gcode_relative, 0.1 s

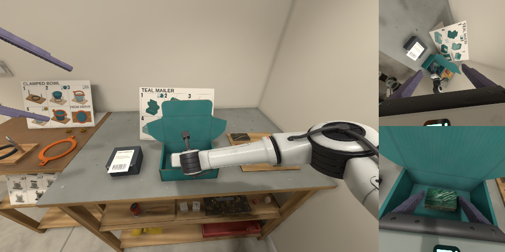R 567 73 35, 68 14 -72, 20 -98 0, 114. L 422 388 396, 54 -49 -68, 70 -18 69, 128. Base. Head 8 36. Camera 157 12 516, 80 11 -59, 13 -99 0

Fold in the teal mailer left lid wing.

T2 G91 G1 X7.7 Y-14.3 Z-6.1 A-2.6 B2.7 C-0.1 S128.0
